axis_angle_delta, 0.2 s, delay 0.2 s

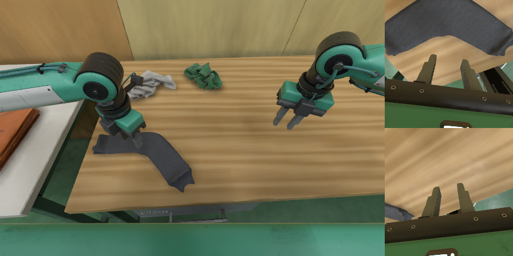R 446 -269 951, 0 8 -100, -32 -94 -8, 30. L 401 173 931, -1 0 -100, -54 -84 0, 45. Base. Head 0 52. Camera 130 0 1334, 61 0 -79, 0 -100 0

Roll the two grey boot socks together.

right position: 0.0 0.0 0.0
left position: -1.4 -2.9 -0.1; rotation: 0.11 -0.20 -0.97 2.2; gripper: 4.9
base: 0.0 0.0 0.0
head: -0.1 0.0
